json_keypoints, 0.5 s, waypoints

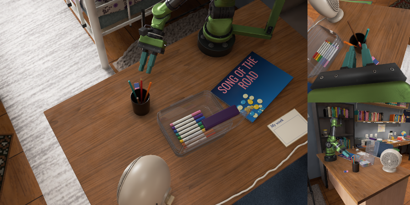R 338 -247 169, 78 -12 -62, -19 -98 -5, 20. Camera 1067 -18 1172, -50 -14 -85, -23 97 -2
{"arm": {"points": [244.6, -232.0, 242.8, 341.7, -226.8, 169.7, 333.9, -266.4, 167.7]}}

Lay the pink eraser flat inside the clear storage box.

{"arm": {"points": [247.2, -223.5, 271.4, 348.8, -220.0, 197.5, 321.1, -289.4, 193.9]}}
